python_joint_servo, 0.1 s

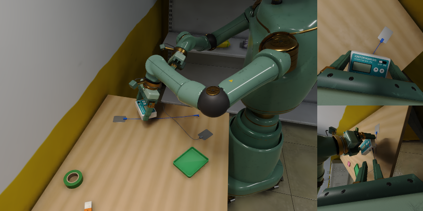R joints 59 3 -58 97 -152 68 36, 496 181 132, 26 81 -53, 41 -59 -70, 17. L joints 86 54 -83 101 -151 101 52, 569 330 64, 28 20 -94, 57 -82 -1, 100. Torso joints 255. Camera 323 1015 720, 18 -73 -66, -97 -24 -1
right.servo_j([1.035, 0.050, -1.019, 1.688, -2.644, 1.185, 0.623])
right.gripper.move(0.017)
left.servo_j([1.508, 0.941, -1.453, 1.758, -2.635, 1.763, 0.902])
left.gripper.move(0.100)
torso.move(0.255)

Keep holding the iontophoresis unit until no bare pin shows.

right.servo_j([1.052, 0.107, -1.007, 1.806, -2.648, 1.256, 0.660])
left.servo_j([1.492, 1.025, -1.428, 1.714, -2.586, 1.695, 0.818])
left.gripper.move(0.086)
